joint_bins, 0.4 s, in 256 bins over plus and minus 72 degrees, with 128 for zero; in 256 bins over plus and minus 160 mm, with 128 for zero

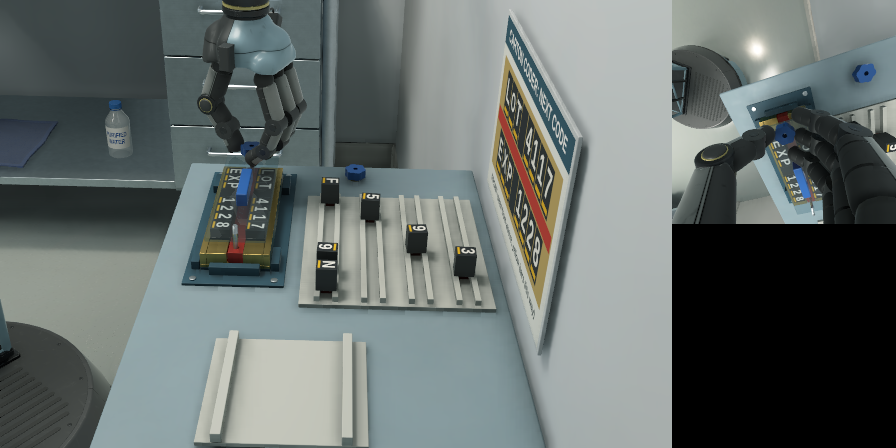R joints -80 69 -67 118 -100 -60 130, 554 283 76, 1 0 -100, 95 32 0, 25, tips 0 -24 176, 30 18 177, 0 24 178, -30 17 177. Torso joints 629. Base. Camera 1296 -446 572, -54 66 -52, 77 64 2

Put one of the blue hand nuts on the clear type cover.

130 124 132 128 125 133 67 67 128 120 128 128 134 129 128 133 128 128 135 129 127 128 128 128
